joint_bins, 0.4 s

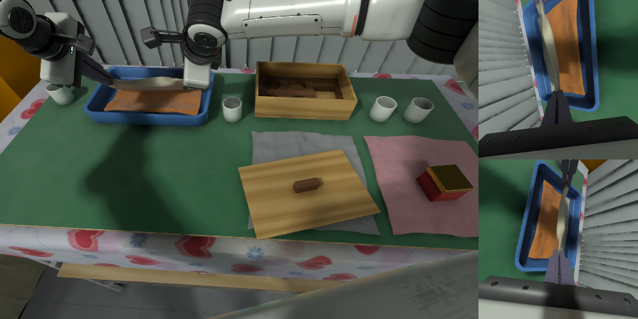R joints 98 15 -105 77 68 -53 -6, 672 -4 103, 60 19 -77, 79 -22 56, 2. L joints 90 32 -92 65 79 -55 -68, 727 202 98, 55 -15 -82, -79 22 -57, 3. Torso joints 396. Base. Head -12 53. Camera 142 -16 457, 58 -13 -80, -22 -98 0

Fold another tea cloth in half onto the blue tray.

122 129 128 134 127 127 134 0 123 132 127 135 129 123 129 7 128 128 128 128 128 128
